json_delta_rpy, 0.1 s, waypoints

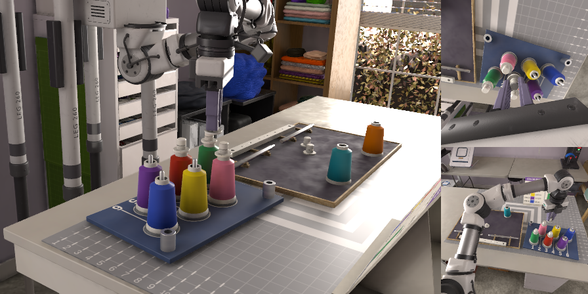R 706 -294 177, -1 0 -100, 44 -90 0, 17. Base. Camera 1244 -1022 436, -55 77 -32, 81 59 4

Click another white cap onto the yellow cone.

{"arm": {"position": {"x": 2.5, "y": -54.0, "z": -15.0}, "rotation": {"roll": -0.3, "pitch": -0.7, "yaw": -0.3}, "grip": 0.00}, "base": {"forward": -0.1, "left": 0.0, "turn_left": 0.0}}
